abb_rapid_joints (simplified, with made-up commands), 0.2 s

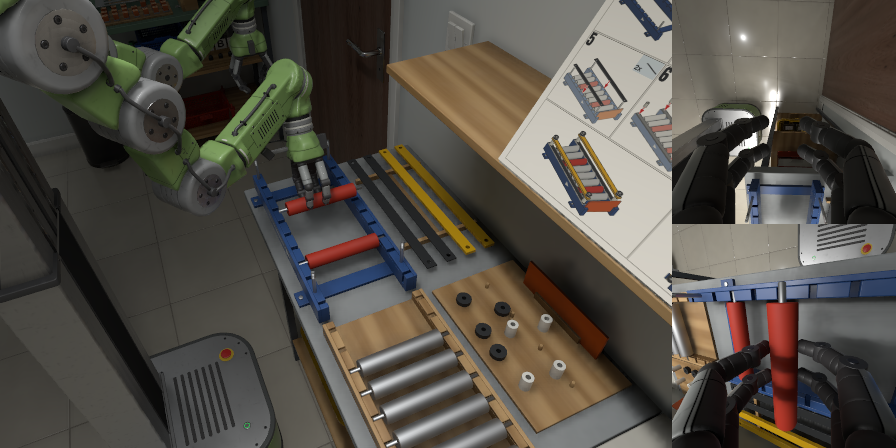R joints -36 31 -26 100 83 165 43, 440 -37 104, 0 -40 -92, 1 92 -40, 25, tips 18 -20 146, 18 21 146, -18 21 146, -18 -20 146. L joints 32 -3 44 73 65 -153 -147, 442 421 169, 0 0 -100, 100 0 0, 33, tips 18 25 147, 18 -25 147, -18 -25 147, -18 25 147. Torso joints 829. Base. Camera 190 -835 799, 25 69 -68, 92 -39 -5
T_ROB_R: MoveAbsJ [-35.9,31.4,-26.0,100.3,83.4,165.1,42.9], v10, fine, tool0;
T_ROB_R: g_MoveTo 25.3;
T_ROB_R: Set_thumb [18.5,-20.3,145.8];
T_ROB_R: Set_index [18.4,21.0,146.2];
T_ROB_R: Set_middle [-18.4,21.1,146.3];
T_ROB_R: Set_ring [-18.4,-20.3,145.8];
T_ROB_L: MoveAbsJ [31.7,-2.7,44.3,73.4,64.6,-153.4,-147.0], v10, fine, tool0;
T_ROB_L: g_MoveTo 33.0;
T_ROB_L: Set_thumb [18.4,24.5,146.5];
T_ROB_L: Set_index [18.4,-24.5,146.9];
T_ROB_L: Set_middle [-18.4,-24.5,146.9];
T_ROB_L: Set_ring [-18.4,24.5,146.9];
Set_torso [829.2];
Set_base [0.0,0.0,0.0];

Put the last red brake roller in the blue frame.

T_ROB_R: MoveAbsJ [-40.1,35.4,-24.5,93.3,86.0,164.1,49.0], v300, fine, tool0;
T_ROB_R: g_MoveTo 10.5;
T_ROB_R: Set_thumb [18.4,3.4,135.0];
T_ROB_R: Set_index [18.4,-13.3,128.9];
T_ROB_R: Set_middle [-18.4,-13.2,128.9];
T_ROB_R: Set_ring [-18.4,12.8,128.6];
T_ROB_L: MoveAbsJ [31.7,-6.5,54.7,66.5,64.2,-152.9,-147.4], v300, fine, tool0;
T_ROB_L: g_MoveTo 33.1;
T_ROB_L: Set_index [18.4,-24.2,146.9];
T_ROB_L: Set_middle [-18.4,-24.2,146.9];
T_ROB_L: Set_ring [-18.4,24.2,146.9];
Set_torso [813.6];
